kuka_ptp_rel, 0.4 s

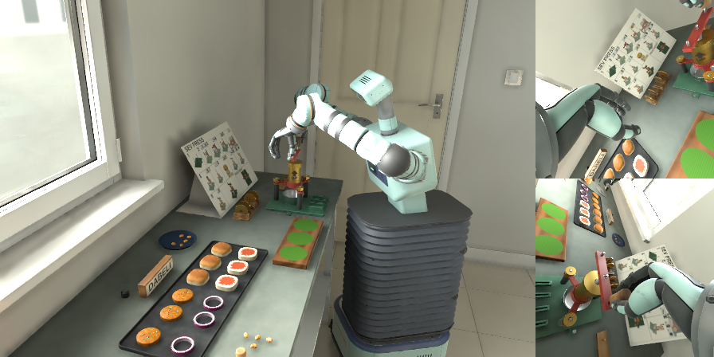R joints 115 72 -53 130 125 -108 103, 432 -100 1053, 0 0 -100, 94 34 0, 13, tips 14 24 104, 19 50 105, 3 51 105. L joints 115 80 -65 97 136 -88 29, 552 196 1090, 0 -1 -100, -70 71 -1, 29, tips 13 -18 105, 18 -60 106, 3 -61 105. Torso joints 129. Base. Camera 830 1514 1531, -16 -92 -36, -99 17 1

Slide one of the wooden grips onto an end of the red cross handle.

R: PTP_REL {A1 -1.94, A2 0.11, A3 -0.34, A4 1.85, A5 -2.53, A6 1.23, A7 0.49}
R: GRIP(0.0)
L: GRIP(29.3)
